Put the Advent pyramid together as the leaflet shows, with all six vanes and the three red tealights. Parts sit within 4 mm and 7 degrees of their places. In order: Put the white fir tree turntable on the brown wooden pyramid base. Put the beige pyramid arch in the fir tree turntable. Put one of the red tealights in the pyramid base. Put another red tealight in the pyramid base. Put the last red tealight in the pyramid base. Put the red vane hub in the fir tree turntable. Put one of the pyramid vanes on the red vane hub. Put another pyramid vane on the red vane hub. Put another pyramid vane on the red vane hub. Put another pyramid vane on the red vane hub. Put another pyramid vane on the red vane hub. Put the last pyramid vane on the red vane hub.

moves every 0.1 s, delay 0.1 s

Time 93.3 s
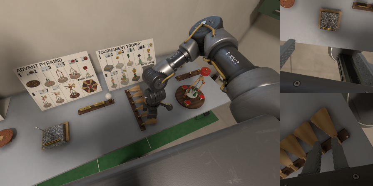C554 R512659321496600499505500400020e556555350 L368563300500600500595500530110e369486237 E483554

R483516488500478501500
R491508494500489500500
hold
hold
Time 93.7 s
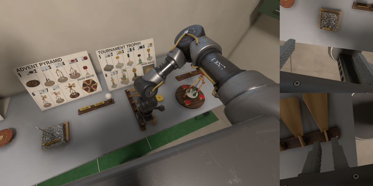C554 R505666316496600498538500408020e547561349 L368563300500600500595500530110e369486237 E483554

hold
R500507500
R500513500500500501497
R500516499
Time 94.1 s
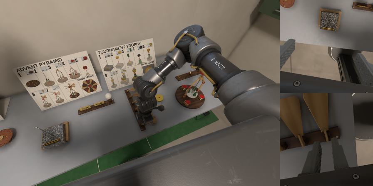C554 R505667316496600498538500408020e547562349 L368563300500600500595500530110e369486237 E483554

R501515500
R500513500500501500500
R500511500e503513498
R500506499e503510498
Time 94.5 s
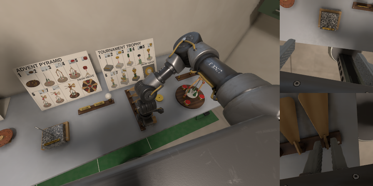C554 R505673316496600498538500407017e547567348 L368563300500600500595500530110e369486237 E483554

hold
hold
R500500500500500500483
hold
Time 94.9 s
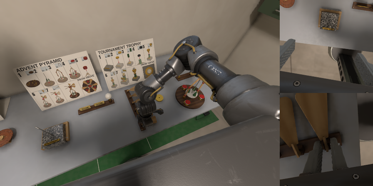C554 R505675316496600498538500407017e548570347 L368563300500600500595500530110e369486237 E483554

hold
hold
hold
hold
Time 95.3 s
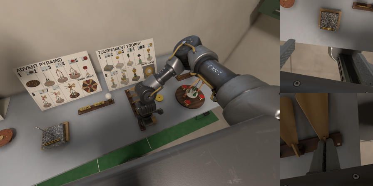C554 R505675316496600498538500407003e548570347 L368563300500600500595500530110e369486237 E483554

R500491500
R501482501
R506475503
R512472507
